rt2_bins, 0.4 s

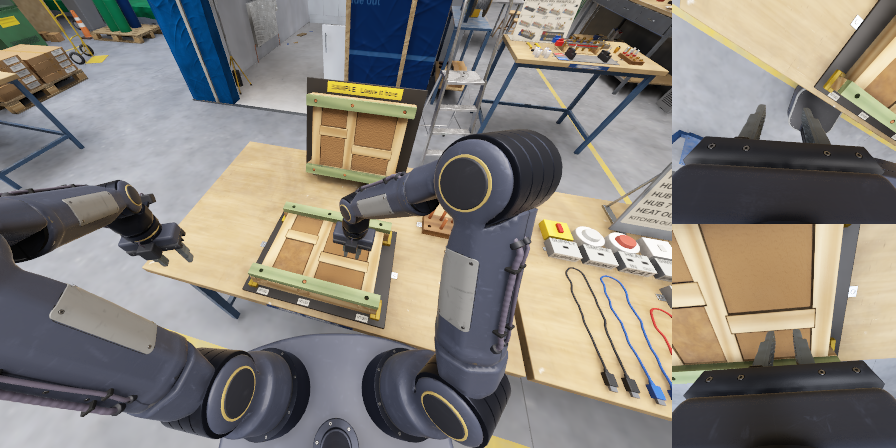R 410 -49 145, 0 1 -100, -26 -97 -1, 25. L 342 423 231, 0 0 -100, 20 -98 0, 51. Base. Head 0 53. Camera 47 1 773, 61 0 -80, 0 -100 0

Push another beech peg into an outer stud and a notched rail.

0 168 45 132 128 128 128 197 128 128 128 128 128 128 136 128 128 128 128 128
